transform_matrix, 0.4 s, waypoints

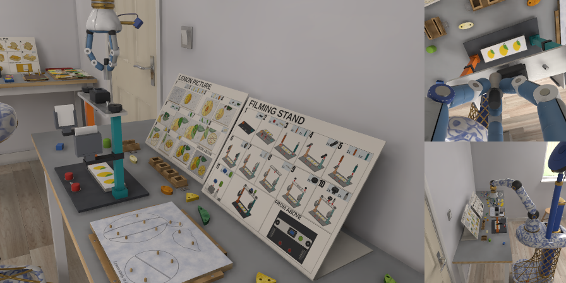R 453 -273 336, 0 0 -100, -73 -68 0, 14, tips 0 -15 145, 13 7 145, -13 8 145. Base. Camera 167 -1270 476, 51 79 -33, 85 -53 4
matrix: 0.680 -0.733 0.005 0.453 -0.733 -0.680 -0.003 -0.273 0.005 -0.002 -1.000 0.336; gripper: 0.014; thumb: 0.000 -0.015 0.145; index: 0.013 0.007 0.145; middle: -0.013 0.008 0.145
base: 0.000 0.000 0.000

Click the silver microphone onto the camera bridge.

matrix: 0.530 -0.848 0.003 0.422 -0.848 -0.530 -0.012 -0.361 0.012 0.003 -1.000 0.315; gripper: 0.000; thumb: 0.000 -0.001 0.138; index: -0.006 -0.002 0.134; middle: 0.005 -0.003 0.133
